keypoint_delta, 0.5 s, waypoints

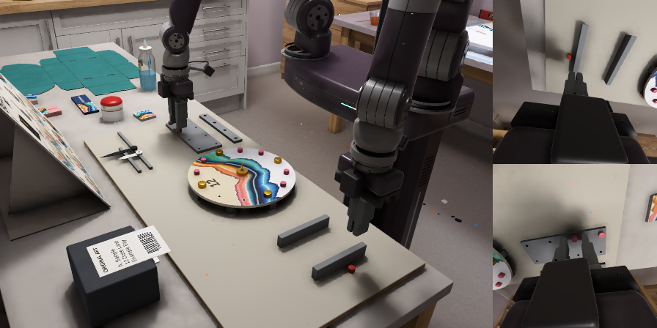R -168 510 1064, -1 100 -1, -56 0 83, 27. L 203 467 585, -1 100 -1, -57 0 82, 3. Base. Camera 562, 1 51 86, 100 -3 0

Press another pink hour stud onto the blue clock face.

R501513501500501500500501500 L500500500498500504503500496 B500500500
